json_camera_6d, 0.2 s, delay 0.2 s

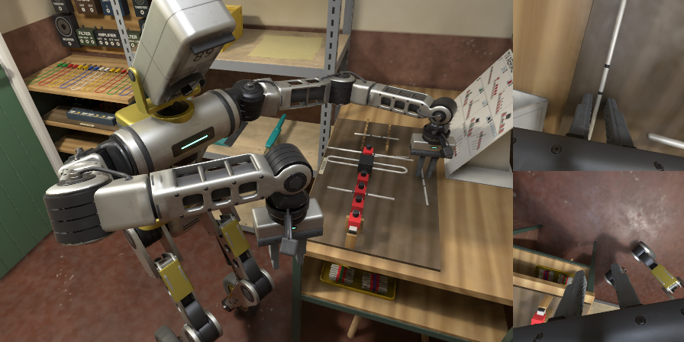R 57 161 660, 5 79 61, -98 15 -11, 35. L 507 4 1089, 5 79 62, -97 -12 23, 18. Base. Camera 1547, -5 -79 -61
{"right": {"position": [0.057, 0.161, 0.660], "rotation": [0.184, 0.597, -0.781, -0.981, 0.154, -0.114], "gripper": 0.035}, "left": {"position": [0.507, 0.004, 1.089], "rotation": [-0.251, 0.606, -0.755, -0.967, -0.117, 0.228], "gripper": 0.018}, "base": [0.000, 0.000, 0.000]}

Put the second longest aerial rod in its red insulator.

{"right": {"position": [0.056, 0.162, 0.660], "rotation": [0.184, 0.597, -0.781, -0.981, 0.154, -0.114], "gripper": 0.035}, "left": {"position": [0.507, 0.009, 1.092], "rotation": [-0.247, 0.606, -0.756, -0.968, -0.115, 0.225], "gripper": 0.018}, "base": [0.000, 0.000, 0.000]}
